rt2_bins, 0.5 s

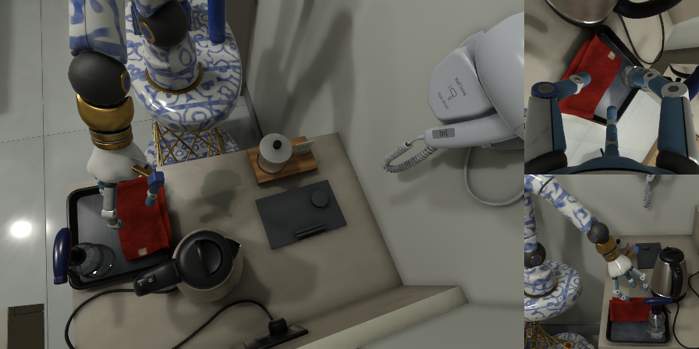R 472 -137 121, 48 -16 -86, 14 -96 25, 68, tips 0 -42 147, 36 21 146, -36 21 147. Base. Camera 659 7 673, -33 23 -92, 26 96 14

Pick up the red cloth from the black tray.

0 128 128 90 128 128 128 132 128 128 128 128 128 128 128 128 128 128 128 128
